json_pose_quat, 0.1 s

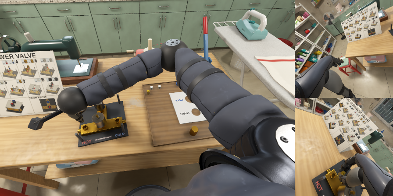R 507 54 116, -1 0 -100, 98 21 -1, 7, tips 15 35 124, 24 55 126, 6 58 125, -10 43 56, -22 42 51. L 291 467 313, 0 0 -100, -98 -18 0, 96, tips 15 12 123, 21 -106 124, 4 -106 125, -13 -107 122, -28 -104 102. Base. Head -30 50. Camera 117 -38 592, 56 -32 -77, -50 -87 0
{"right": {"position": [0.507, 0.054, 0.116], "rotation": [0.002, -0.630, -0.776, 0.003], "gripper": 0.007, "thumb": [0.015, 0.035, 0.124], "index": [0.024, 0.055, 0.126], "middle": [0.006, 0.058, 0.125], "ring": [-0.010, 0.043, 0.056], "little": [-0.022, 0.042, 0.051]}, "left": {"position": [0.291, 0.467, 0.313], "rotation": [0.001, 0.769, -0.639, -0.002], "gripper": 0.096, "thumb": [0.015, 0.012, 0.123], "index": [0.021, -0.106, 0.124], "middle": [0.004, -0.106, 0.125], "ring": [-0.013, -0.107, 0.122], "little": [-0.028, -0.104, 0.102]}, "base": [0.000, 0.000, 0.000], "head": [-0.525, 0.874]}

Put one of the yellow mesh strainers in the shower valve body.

{"right": {"position": [0.509, 0.059, 0.108], "rotation": [-0.001, -0.660, -0.751, -0.002], "gripper": 0.000, "thumb": [0.016, 0.046, 0.120], "index": [0.022, 0.049, 0.124], "middle": [0.006, 0.051, 0.123], "ring": [-0.011, 0.043, 0.055], "little": [-0.021, 0.041, 0.051]}, "left": {"position": [0.291, 0.466, 0.314]}}
